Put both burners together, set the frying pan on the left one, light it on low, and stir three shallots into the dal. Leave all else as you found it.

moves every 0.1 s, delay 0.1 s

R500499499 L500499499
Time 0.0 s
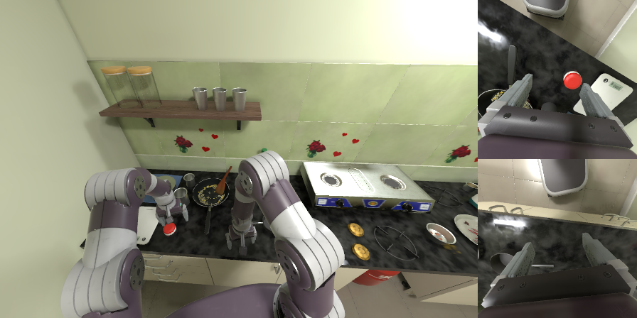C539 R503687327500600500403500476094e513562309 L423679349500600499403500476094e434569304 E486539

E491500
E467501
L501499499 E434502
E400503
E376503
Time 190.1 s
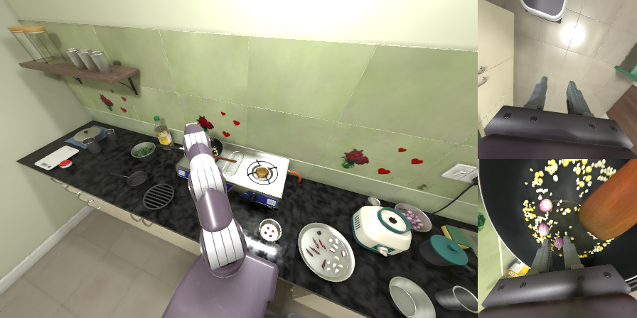C546 R437672431487594532521534408026e465589351 L374669215493600502474500403039e415554204 E431546

R517453488496503511506
R528459482494506513500
R538472478494508514505
R545484475494508514500
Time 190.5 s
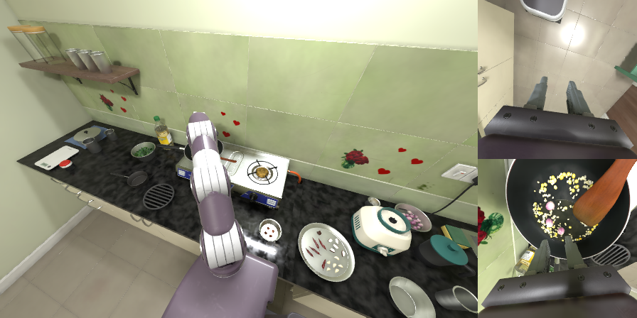C546 R445655426474593528510531405037e475574346 L374669215493600502474500403039e415554204 E431546

R548492474494509514506
R549496473495510513500
R549497473495510513505
R548497474496510513500
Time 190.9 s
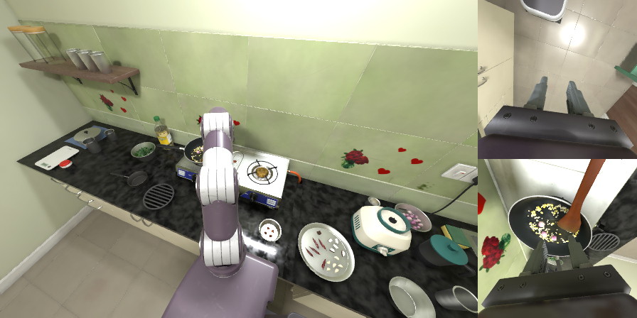C546 R464652416460588527491525404048e489566339 L374669215493600502474500403039e415554204 E431546

R546497476496510512500
R537497480497509510500
R527498485498507507500
R514499492
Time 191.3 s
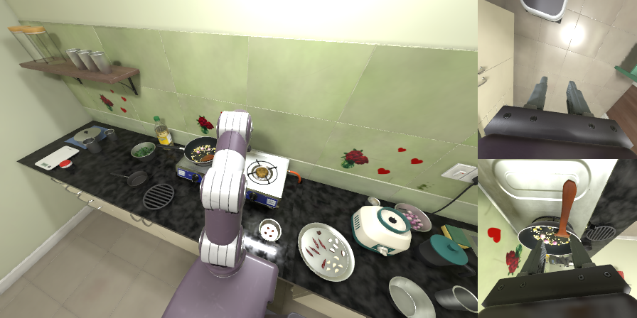C546 R480651407450581529474518405048e499563334 L374669215493600502474500403039e415554204 E431546

R505500496499501501503
hold
hold
hold
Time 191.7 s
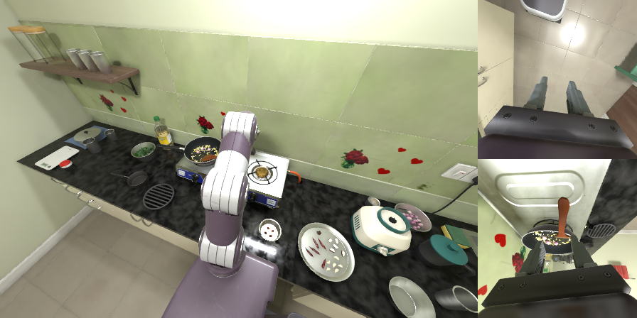C546 R483652406449581529472517405051e500563334 L374669215493600502474500403039e415554204 E431546

hold
R500508497500502500491
R500517496500505500484
R500522495500506500500
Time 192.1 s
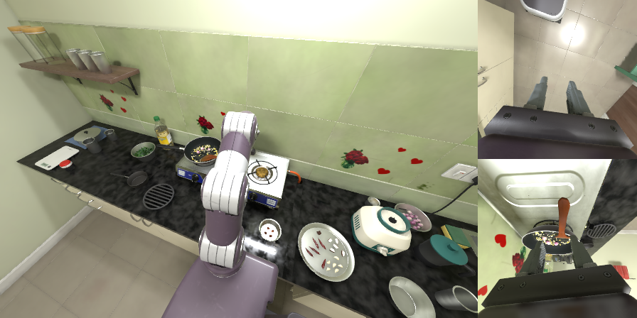C546 R483654406450581530470517406034e500565335 L374669215493600502474500403039e415554204 E431546

R501521495500505499500
R501519496500503499500
R501516498500502500500
R500514499
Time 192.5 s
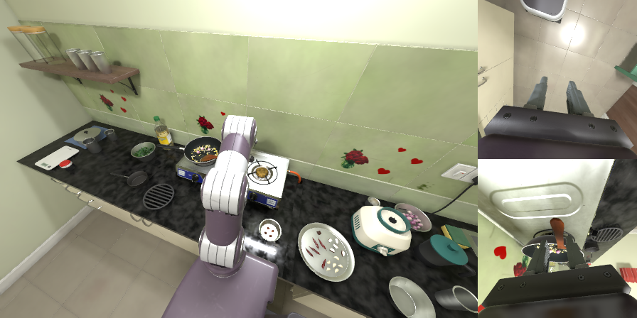C546 R483663404452581533465517408035e500568336 L374669215493600502474500403039e415554204 E431546

R500512499
R500507498
hold
hold
